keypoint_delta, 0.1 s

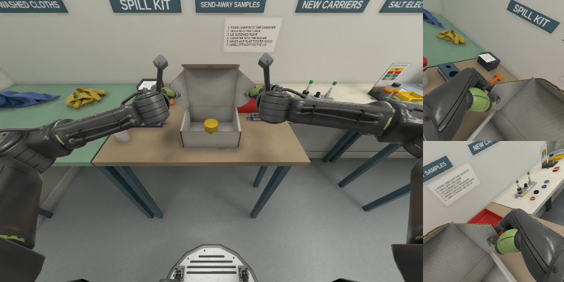R 136 266 499, -48 47 74, 84 -1 55, 0, tips 15 41 124, 17 53 126, 7 45 62, -10 43 56, -22 42 51. L -131 270 499, 47 47 75, 84 1 -54, 0, tips 16 -42 124, 17 -54 126, 6 -45 63, -10 -43 55, -22 -42 51. Base. Head 0 46. Camera 1258, 0 72 69, 100 0 0

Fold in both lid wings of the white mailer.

R481501489516503511518503508t504520492i503478490m500500500r500500500l500500500 L520500489487503509477503510t505479491i504524489m500500500r500500500l500500500 B500500500 E499500
